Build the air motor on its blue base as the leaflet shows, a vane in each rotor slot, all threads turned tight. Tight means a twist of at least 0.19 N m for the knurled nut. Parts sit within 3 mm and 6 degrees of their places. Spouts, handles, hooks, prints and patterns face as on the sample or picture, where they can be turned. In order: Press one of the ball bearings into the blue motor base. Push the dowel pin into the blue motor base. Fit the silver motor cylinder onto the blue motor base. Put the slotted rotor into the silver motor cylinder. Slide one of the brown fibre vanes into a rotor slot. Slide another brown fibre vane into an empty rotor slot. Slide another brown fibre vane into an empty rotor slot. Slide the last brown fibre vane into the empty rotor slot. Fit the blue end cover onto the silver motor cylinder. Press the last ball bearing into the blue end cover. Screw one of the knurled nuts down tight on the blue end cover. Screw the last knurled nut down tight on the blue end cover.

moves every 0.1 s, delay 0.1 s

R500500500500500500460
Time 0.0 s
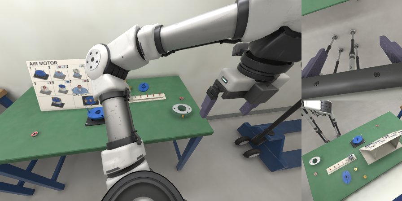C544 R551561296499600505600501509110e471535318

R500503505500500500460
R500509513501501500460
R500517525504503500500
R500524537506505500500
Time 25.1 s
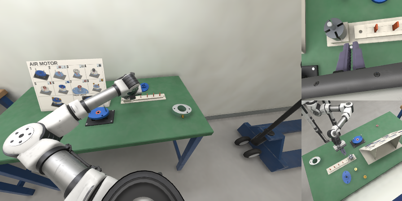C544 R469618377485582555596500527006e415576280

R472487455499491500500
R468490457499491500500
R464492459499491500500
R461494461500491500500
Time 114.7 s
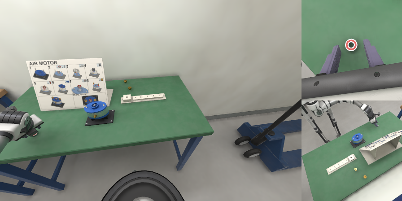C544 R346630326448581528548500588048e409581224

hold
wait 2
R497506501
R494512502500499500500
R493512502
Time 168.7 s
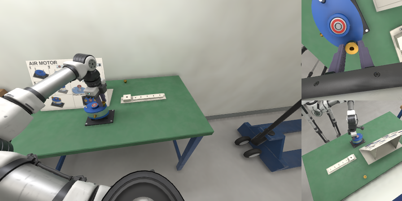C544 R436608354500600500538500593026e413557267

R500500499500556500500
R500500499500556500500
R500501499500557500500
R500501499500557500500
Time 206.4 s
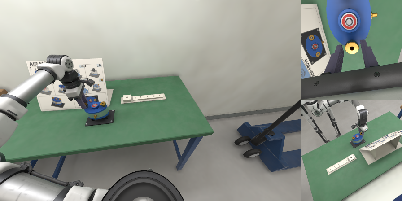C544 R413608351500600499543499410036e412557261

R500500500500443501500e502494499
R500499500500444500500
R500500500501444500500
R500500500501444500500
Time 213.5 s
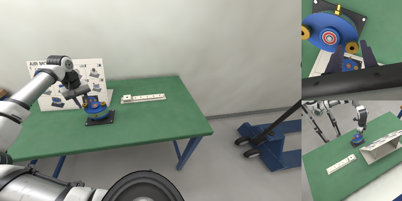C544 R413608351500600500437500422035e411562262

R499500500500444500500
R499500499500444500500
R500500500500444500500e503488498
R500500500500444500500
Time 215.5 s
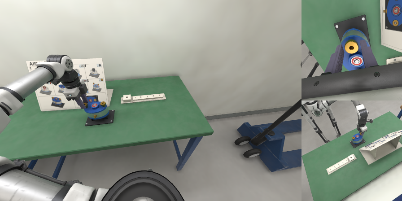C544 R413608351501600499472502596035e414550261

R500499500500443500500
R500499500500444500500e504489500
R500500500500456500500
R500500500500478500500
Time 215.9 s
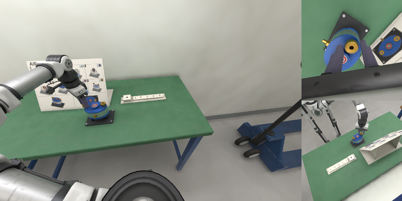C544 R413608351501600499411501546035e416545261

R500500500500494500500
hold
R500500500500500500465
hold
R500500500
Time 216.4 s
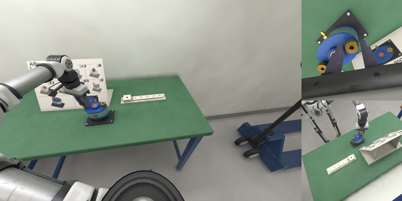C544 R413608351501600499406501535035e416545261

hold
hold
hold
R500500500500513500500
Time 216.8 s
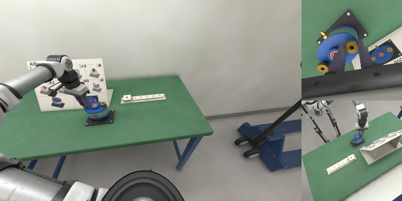C544 R413608351501600499406501535026e416545261

R500501500500534500500
R500501500500550500500
R500501500500556500500
R500501500500556500500
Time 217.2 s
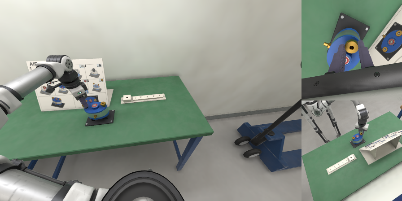C544 R413608351501600499437501577026e415548261

R500501500500556500500
R500501500500556500500
R500501500500557500500
R500501500500557500500
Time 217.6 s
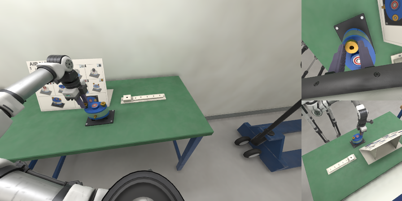C544 R413608351500600499524501597026e413553261

R500501500500556500500
R500501500500556500500
R500501500500556500500
R500501500500557500500e497513501
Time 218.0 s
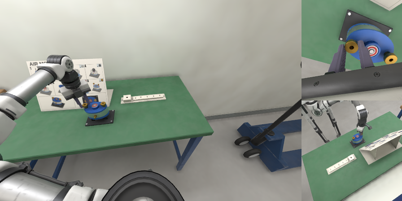C544 R413608351500600499587501549026e412557261

R500501500500557500500
R500501500500556500500
R500502500500556500500
R500502500500556500500
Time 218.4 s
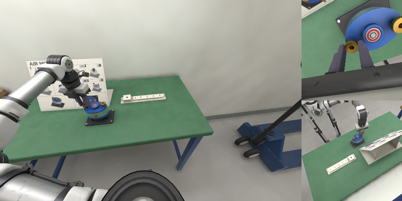C544 R413608351500600499595500469026e411562262

R500502500500557500500
R500502500500557500500
R501502500500556500500
R501502500500556500500
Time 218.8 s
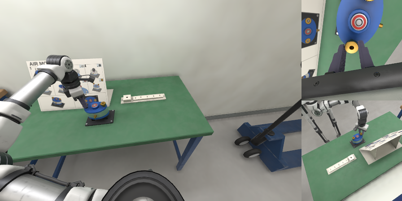C544 R413608351500600500542500409026e410564262

R501502500500556500500
R501502500500557500500
R501502500500557500500e501494500
R501502500499556500500
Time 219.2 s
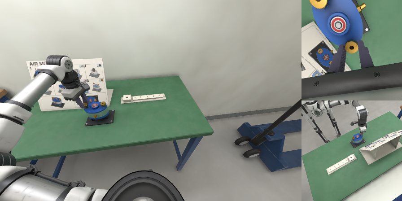C544 R413608351500600500462500408026e410565262

R501502500499556500500
R501502500499557499500
R501502499500557499500
R501502499500544500500
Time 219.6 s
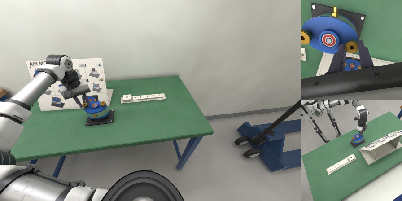C544 R413608351500600500406500465026e410566262

R501502499500522500500
hold
hold
R500500500500500500500
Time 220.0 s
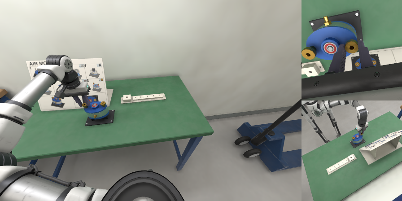C544 R413608351500600500401500484026e410566262

hold
hold
hold
R500500500500500500510
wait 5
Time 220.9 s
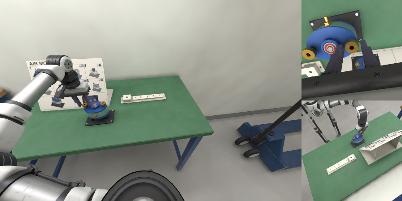C544 R413608351500600500401500484036e410566262

R500500500500498500500
R500501500499481500500
R501501499499460500500
R501501500500447500500
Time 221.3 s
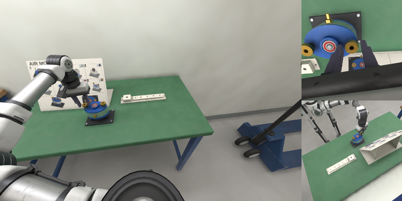C544 R413608351500600499410500457036e410565262

R500501500500444500500
R499500500500444500500
R499500500500444500500
R500500500500443500500
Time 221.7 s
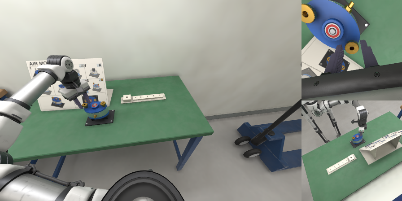C544 R413608351500600499469499405036e411563262

R500500500500443500500
R500500500500444500500
R500500500500444500500
R500499500500444501500
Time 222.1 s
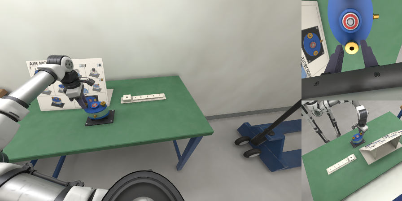C544 R413608351500600499549499413036e411559262

R500499500500443501500
R500500500501443500500
R500500500501444500500
R500500500500444500500
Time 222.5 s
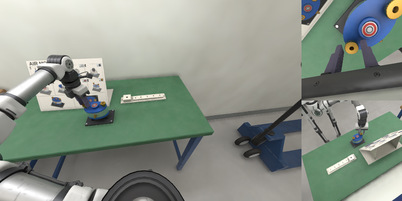C544 R413608351500600499597500477036e412555261

R500500500500444500500
R500500500500444500500
R500500500500444500500
R500499500500443500500
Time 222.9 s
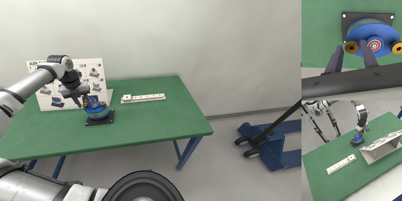C544 R413608351500600499583501555036e414551261

R500500500500443500500e502495500
R500500500500444500500e498505500
R500500500500444500500
R500500500500444500500e501497500
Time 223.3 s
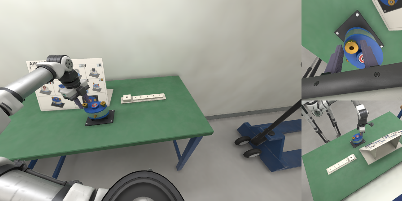C544 R413608351501600499516501599036e414550261

R500500500500444501500e499503500
R500500500500444500500
R500500500500443500500
R500499500500443500500
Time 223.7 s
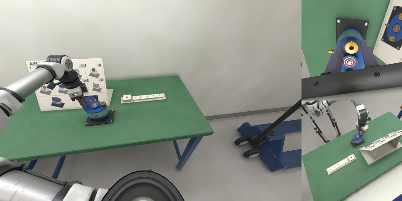C544 R413608351501600499438501579036e414549261

R501500500500445500500
R500500500500462500500
R500500500500484500500
hold
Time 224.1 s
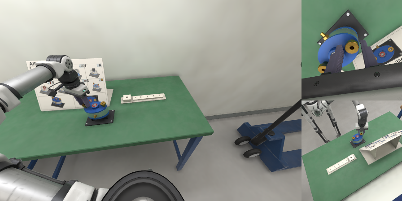C544 R413608351501600499406501535036e416545261

R500500500500500500464
hold
hold
hold
hold
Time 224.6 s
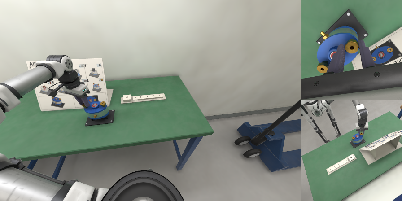C544 R413608351501600499406501535026e416545261

hold
R500500500500502500500
R500500500500519500500
R500500500500540500500
R500500500500553500500
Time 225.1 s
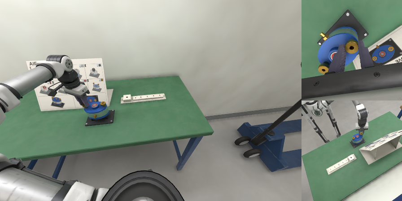C544 R413608351501600499414501552026e415547261

R500500500500556500500
R500501500500556500500e494516501
R500501500500556500500
R500501500500556500500
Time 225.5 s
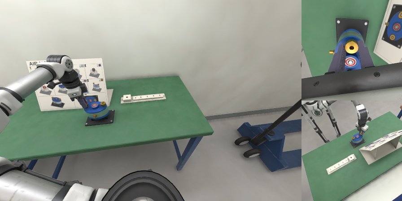C544 R413608351500600499479501598026e413553261

R500501500500557500500
R500501500500557500500
R500501500499556500500
R500501500499556500500
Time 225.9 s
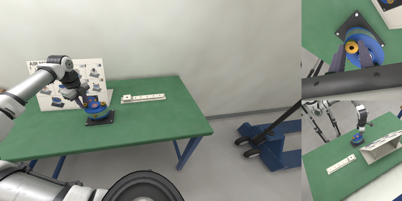C544 R413608351500600499557501582026e412557261

R500501500500556500500
R500501500500556500500
R500501500500557499500
R500501500500557499500
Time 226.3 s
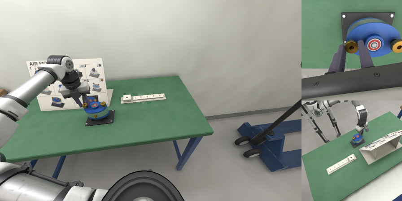C544 R413608351500600499599501514026e411560262

R500501500500556500500
R500501500500556500500
R500501500500556500500
R500501500500557500500
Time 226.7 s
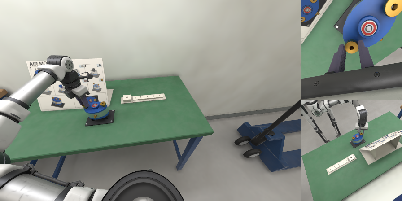C544 R413608351500600499578500437026e410563262

R500501500500557500500
R501501500500556500500
R501501500500556500500
R501501500500557500500e500500499
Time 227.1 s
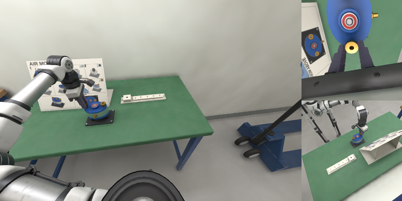C544 R413608351500600500507500400026e410566262

R501501500500557500500e501495500
R501501500500556500500
R501501500499556500500
R501501500499556499500
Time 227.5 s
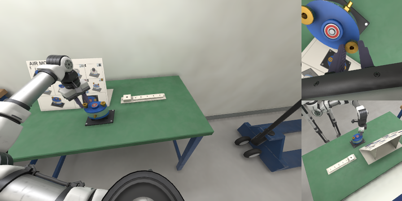C544 R413608351500600500431500427026e410565262

R501501500500555499500
R501501500500538500500
R501501500500517500500
hold
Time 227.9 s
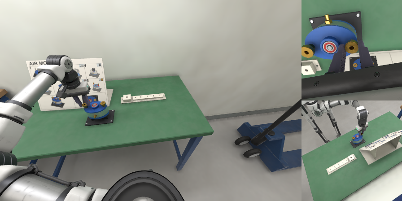C544 R413608351500600499401500483026e410566263

hold
R500501499500499500510
hold
hold
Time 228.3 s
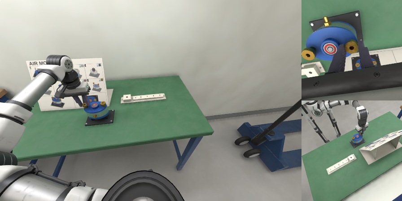C544 R413608351500600500401500484027e410567262

hold
R500500500500498500500
R500500501500482500500
R500500501500460500500
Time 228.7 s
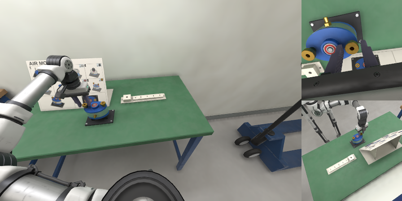C544 R413608351500600500402500480036e410566262

R500500500500447500500
R500500500500444500500
R500500500500444500500
R500500500500443500500
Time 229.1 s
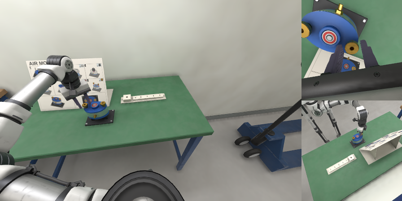C544 R413608351500600499442500419036e410564262

R500500500500443500500
R500499500500444500500
R499499500500444500500
R499500500500444500500
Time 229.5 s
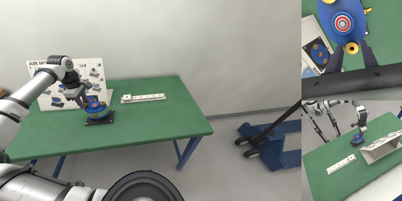C544 R413608351500600499520499402036e411560262

R500500500500443500500
R500500500500443500500
R500500500500444501500
R500500500500444501500
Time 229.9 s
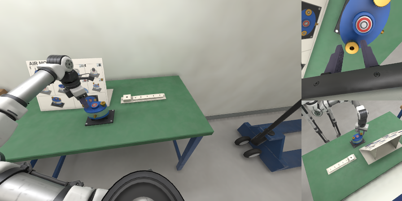C544 R413608351500600499586499449036e412557262

R501500500501444500500
R500500500501444500500
R500499500500444500500
R500499500500443500500
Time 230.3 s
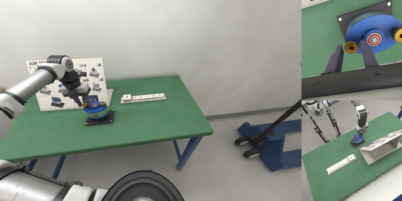C544 R413608351500600499596501527036e413552261

R500500500500443500500
R500500500500444500500e501496500
R500500500500444500500e498504500
R500500500500444500500
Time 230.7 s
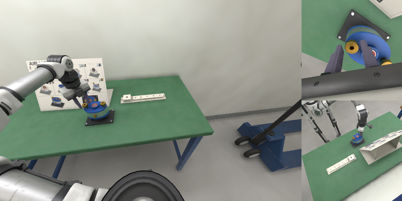C544 R413609351500600499545501589036e414551261

R500500500500444500500
R500499500500444500500e500501500
R500500500500444500500
R500501500500443500500e501497500
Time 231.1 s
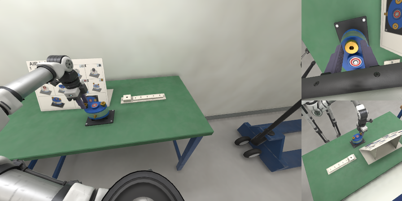C544 R413608351501600499466501594036e414550261

R500500500500443500500
R500500500500445500500
R500499500500462500500
R500500500500484500500
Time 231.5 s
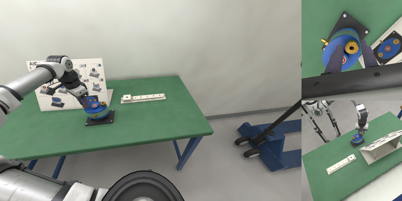C544 R413609351501600499409501541036e416546261

R500500500
R500500500500500500464
hold
hold
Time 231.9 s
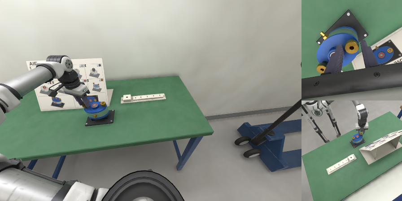C544 R413609351501600499406501535036e416545261

hold
hold
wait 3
R500500500500522500500
R500500500500544500500
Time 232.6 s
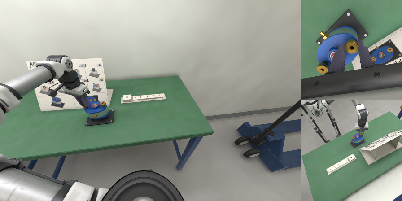C544 R413609351501600499407501538026e415546261

R500501500500553500500
R500501500500553500500
R500501500500553500500
R500501500500553500500
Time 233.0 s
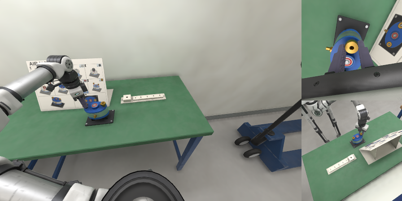C544 R413609351501600499459501591026e414551261

R500501500500553500500
R500501500500553500500
R500501500500554500500
R500501500500554500500
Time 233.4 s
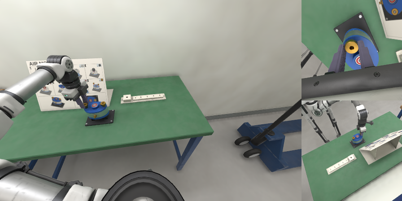C544 R413609351500600499535501594026e412555261

R500501500500553500500e497512502
R500501500500553500500
R500501500500553500500
R500501500500554500500
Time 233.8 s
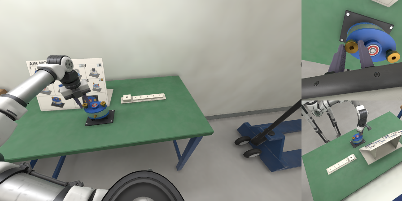C544 R413608351500600499591500542026e411559261

R500501500500554500500
R500501500500553500500
R500501500500553500500
R500501500500553500500
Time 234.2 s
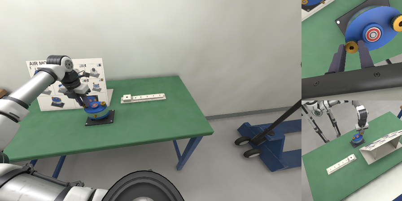C544 R413608351500600499594500466026e411562262

R500501500500554500500
R500501500500554500500
R500502500500553500500
R500502500500553500500
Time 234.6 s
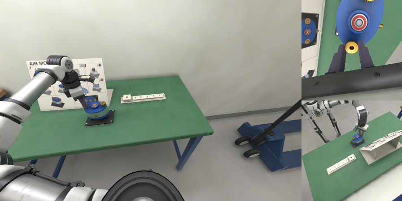C544 R413608351500600500551500414026e410564262

R501502500500553500500
R501502500500552500500
R501501500500544500500e501493499
R500501500500535500500
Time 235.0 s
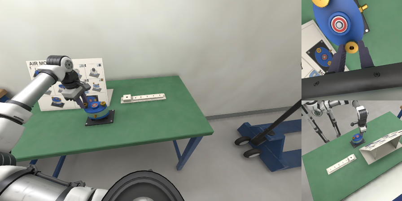C544 R413608351500600500469500405026e410565262

R500501500500531500500
R500501500500530500500
R501501500500529500500
R501501500499529500500
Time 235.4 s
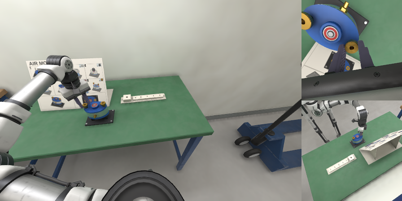C544 R413608351500600500431500428026e410565262

R501501500499529499500
R500501500500530499500
R500502500500530500500
R501502500500528500500
